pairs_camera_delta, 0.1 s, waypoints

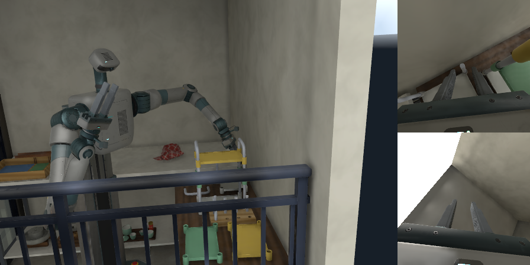R -319 -165 1252, 45 -88 -18, 37 0 93, 40. L 259 176 2141, 50 86 11, -28 28 -92, 46. Base. Camera 972, -5 -96 -27

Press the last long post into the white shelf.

R: position x=+1 y=+1 z=-1 | L: position x=-48 y=-76 z=-42 rotation rx=-0.4 ry=-9.0 rz=-2.0 | base forward=+0 left=+0 turn_left=+0.0
